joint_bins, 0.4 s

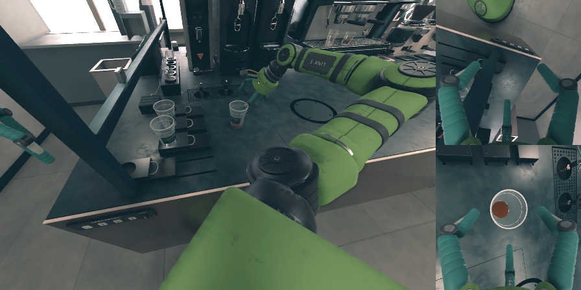R joints 64 123 -70 97 -61 58 -101, 311 -615 1054, 53 2 -85, 81 -32 49, 102. L joints 130 9 -101 73 -51 98 -117, 450 -1 1204, 0 0 -100, 0 100 0, 102. Torso joints 731. Camera 94 -65 1398, 37 -56 -74, -83 -56 0

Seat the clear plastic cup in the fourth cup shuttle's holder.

123 107 109 123 119 99 131 255 128 129 128 129 128 128 128 255 128
